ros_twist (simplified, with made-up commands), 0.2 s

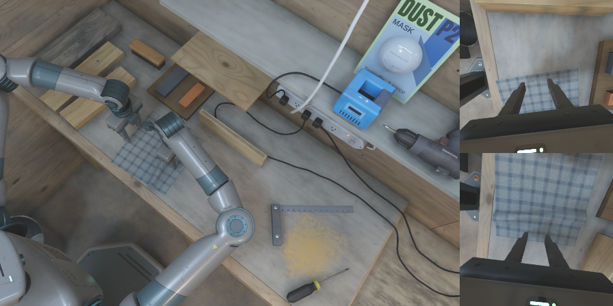R 598 -3 47, 0 0 -100, 99 10 0, 45. L 577 195 49, -1 0 -100, 99 10 -1, 59. Base. Camera 318 -373 1193, 34 19 -92, 61 -79 6

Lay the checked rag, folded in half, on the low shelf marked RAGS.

right_twist: {linear: {x: -0.001, y: -0.002, z: 0.003}, angular: {x: 0.00, y: 0.00, z: 0.00}}
right_gripper: {position: 0.045}
left_twist: {linear: {x: 0.002, y: -0.009, z: -0.001}, angular: {x: 0.00, y: 0.00, z: 0.00}}
left_gripper: {position: 0.059}
cmd_vel: {linear: {x: 0.000, y: 0.000}, angular: {z: 0.00}}
